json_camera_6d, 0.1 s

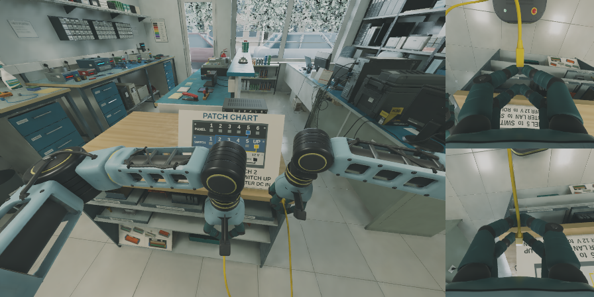R 177 165 447, 2 73 68, -98 -12 16, 0, tips 19 -4 129, 19 5 130, -19 10 130, -19 -13 131. L 4 200 386, 0 77 64, -100 -1 1, 1, tips 19 9 130, 19 -8 130, -19 -5 130, -19 5 130. Base. Camera 1352, 0 -80 -60
{"right": {"position": [0.177, 0.165, 0.447], "rotation": [-0.196, 0.670, -0.716, -0.980, -0.118, 0.158], "gripper": 0.000, "thumb": [0.019, -0.004, 0.129], "index": [0.019, 0.005, 0.130], "middle": [-0.019, 0.010, 0.130], "ring": [-0.019, -0.013, 0.131]}, "left": {"position": [0.004, 0.200, 0.386], "rotation": [-0.014, 0.642, -0.767, -1.000, -0.011, 0.010], "gripper": 0.001, "thumb": [0.019, 0.009, 0.130], "index": [0.019, -0.008, 0.130], "middle": [-0.019, -0.005, 0.130], "ring": [-0.019, 0.005, 0.130]}, "base": [0.000, 0.000, 0.000]}

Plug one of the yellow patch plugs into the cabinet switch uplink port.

{"right": {"position": [0.177, 0.165, 0.447], "rotation": [-0.196, 0.669, -0.717, -0.980, -0.117, 0.158], "gripper": 0.000, "thumb": [0.019, 0.025, 0.107], "index": [0.019, -0.036, 0.091], "middle": [-0.019, -0.033, 0.092], "ring": [-0.019, 0.033, 0.092]}, "left": {"position": [0.004, 0.200, 0.386], "rotation": [-0.014, 0.641, -0.767, -1.000, -0.011, 0.009], "gripper": 0.000, "thumb": [0.019, -0.013, 0.117], "index": [0.019, 0.024, 0.107], "middle": [-0.019, 0.026, 0.107], "ring": [-0.019, -0.026, 0.107]}, "base": [-0.001, -0.008, 0.012]}
